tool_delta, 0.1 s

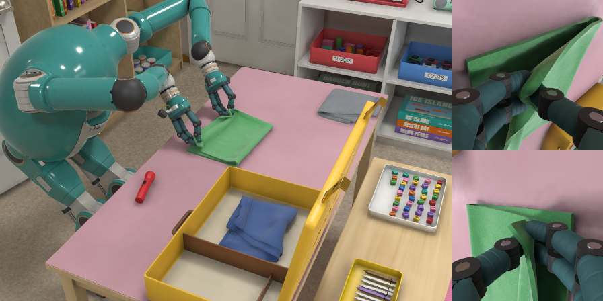R -109 936 1396, 50 71 -49, -68 67 30, 0, tips 0 -5 146, 12 6 147, -12 7 147. L -4 938 1563, 40 68 -62, 68 -67 -31, 0, tips 0 7 146, 12 -4 147, -12 -3 146. Base. Camera 978, -1 58 82, 100 1 0

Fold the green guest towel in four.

R500500500500500500501t500523484i500483490m500482489 L500501499499500500500t500478485i500515490m500515491
